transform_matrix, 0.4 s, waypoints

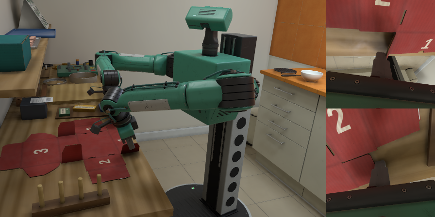R 483 -142 12, 0 0 -100, -31 -95 0, 0. L 533 189 53, -36 -18 -91, -15 -96 25, 0. Base. Camera 915 1039 538, -48 -81 -34, -86 50 4
right matrix: 0.950 -0.313 -0.004 0.483 -0.313 -0.950 0.000 -0.142 -0.003 0.001 -1.000 0.012; gripper: 0.000
left matrix: 0.921 -0.148 -0.360 0.533 -0.226 -0.957 -0.184 0.189 -0.318 0.251 -0.914 0.053; gripper: 0.000
base: 0.000 0.000 0.000

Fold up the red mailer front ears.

right matrix: 0.950 -0.312 -0.005 0.483 -0.311 -0.950 0.009 -0.140 -0.008 -0.007 -1.000 0.010
left matrix: 0.971 -0.130 -0.202 0.527 -0.174 -0.961 -0.216 0.135 -0.166 0.245 -0.955 0.049
